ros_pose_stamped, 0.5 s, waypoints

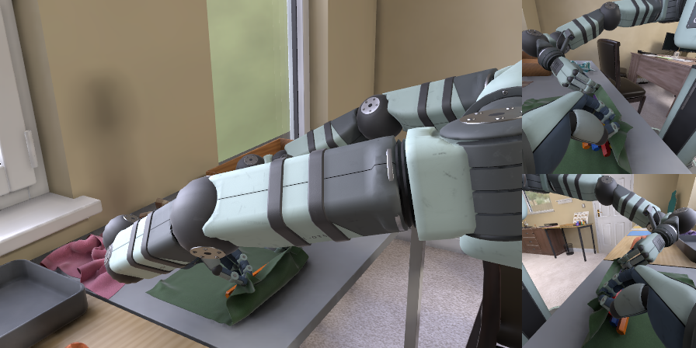R 457 -33 797, -80 4 -59, 2 100 4, 0, tips 13 38 101, 19 47 104, 6 46 104, -9 36 47. L 452 105 796, -82 -6 -58, -5 100 -3, 0, tips 13 -36 102, 17 -48 104, 4 -46 104, -10 -44 102. Base. Camera 13 657 1223, 55 -77 -33, -82 -57 -4
right_pose: {position: {x: 0.4570, y: -0.0334, z: 0.7971}, orientation: {x: 0.000, y: -0.892, z: -0.023, w: 0.451}}
right_gripper: {position: 0.0000}
right_thumb: {thumb_x: 0.0135, thumb_y: 0.0379, thumb_z: 0.1014}
right_index: {index_x: 0.0191, index_y: 0.0475, index_z: 0.1040}
right_middle: {middle_x: 0.0057, middle_y: 0.0462, middle_z: 0.1037}
right_ring: {ring_x: -0.0085, ring_y: 0.0359, ring_z: 0.0471}
left_pose: {position: {x: 0.4523, y: 0.1055, z: 0.7965}, orientation: {x: 0.013, y: -0.887, z: 0.026, w: 0.460}}
left_gripper: {position: 0.0000}
left_thumb: {thumb_x: 0.0126, thumb_y: -0.0363, thumb_z: 0.1020}
left_index: {index_x: 0.0170, index_y: -0.0480, index_z: 0.1044}
left_middle: {middle_x: 0.0040, middle_y: -0.0459, middle_z: 0.1035}
left_ring: {ring_x: -0.0104, ring_y: -0.0438, ring_z: 0.1023}
base: {forward: 0.0000, left: 0.0000, turn_left: 0.000}

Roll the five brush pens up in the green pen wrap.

right_pose: {position: {x: 0.4636, y: -0.0328, z: 0.7946}, orientation: {x: 0.003, y: -0.889, z: -0.023, w: 0.457}}
right_thumb: {thumb_x: 0.0148, thumb_y: 0.0499, thumb_z: 0.0960}
right_index: {index_x: 0.0177, index_y: 0.0395, index_z: 0.1009}
right_middle: {middle_x: 0.0050, middle_y: 0.0394, middle_z: 0.1004}
right_ring: {ring_x: -0.0085, ring_y: 0.0360, ring_z: 0.0470}
left_pose: {position: {x: 0.4593, y: 0.1055, z: 0.7946}, orientation: {x: 0.013, y: -0.885, z: 0.029, w: 0.464}}
left_thumb: {thumb_x: 0.0148, thumb_y: -0.0512, thumb_z: 0.0949}
left_index: {index_x: 0.0167, index_y: -0.0372, index_z: 0.1002}
left_middle: {middle_x: 0.0037, middle_y: -0.0438, middle_z: 0.1024}
left_ring: {ring_x: -0.0104, ring_y: -0.0437, ring_z: 0.1023}
